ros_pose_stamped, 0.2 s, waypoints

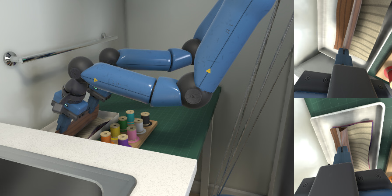R 635 83 75, 46 -3 -89, -89 7 -46, 2. L 648 248 76, 45 -3 -89, -89 7 -45, 2. Base. Camera 168 858 437, 28 -90 -35, -96 -28 -3
right_pose: {position: {x: 0.6352, y: 0.0827, z: 0.0752}, orientation: {x: -0.660, y: 0.714, z: -0.172, w: 0.160}}
right_gripper: {position: 0.0019}
left_pose: {position: {x: 0.6477, y: 0.2476, z: 0.0758}, orientation: {x: -0.661, y: 0.713, z: -0.170, w: 0.160}}
left_gripper: {position: 0.0019}
base: {forward: 0.0000, left: 0.0000, turn_left: 0.000}

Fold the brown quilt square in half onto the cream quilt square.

right_pose: {position: {x: 0.6269, y: 0.0839, z: 0.0657}, orientation: {x: -0.661, y: 0.715, z: -0.168, w: 0.154}}
right_gripper: {position: 0.0008}
left_pose: {position: {x: 0.6386, y: 0.2489, z: 0.0666}, orientation: {x: -0.662, y: 0.714, z: -0.166, w: 0.154}}
left_gripper: {position: 0.0000}
base: {forward: 0.0000, left: -0.0001, turn_left: 0.000}
